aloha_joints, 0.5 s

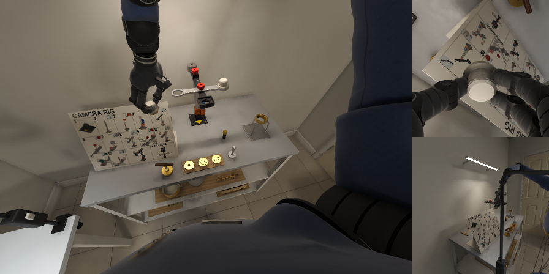R joints 128 20 -106 124 -58 13 63, 604 96 319, 20 22 -96, -71 70 2, 25, tips 0 -25 175, 15 23 177, -15 22 178. Torso joints 631. Base. Camera 130 -20 660, 61 -13 -78, -22 -98 0
[2.233, 0.351, -1.849, 2.167, -1.016, 0.231, 1.096, 0.16, 0.000, -0.025, 0.175, 0.015, 0.023, 0.177, -0.015, 0.022, 0.178, 0.631, 0.000, 0.000, 0.000]

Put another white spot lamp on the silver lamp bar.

[2.301, 0.443, -1.867, 2.110, -1.098, 0.324, 1.152, 0.07, 0.000, -0.001, 0.166, 0.015, 0.006, 0.171, -0.015, 0.000, 0.169, 0.630, 0.000, 0.000, 0.000]
